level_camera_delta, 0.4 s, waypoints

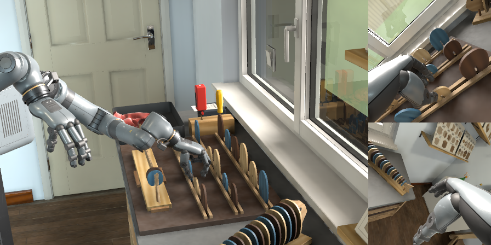R -304 519 1253, 0 100 0, 79 0 -61, 96, tips 17 -13 122, 29 106 123, 6 107 125, -18 107 121. L -1 829 1763, 11 99 2, -98 11 -14, 26, tips 16 -26 123, 25 -68 125, 6 -68 125, -13 -40 66. Base. Camera 1727, -2 34 94, 100 5 0

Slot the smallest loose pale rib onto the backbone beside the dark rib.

R500500500 L499520501501499500491t500495500i500505500m500506500r500500500 B500500500
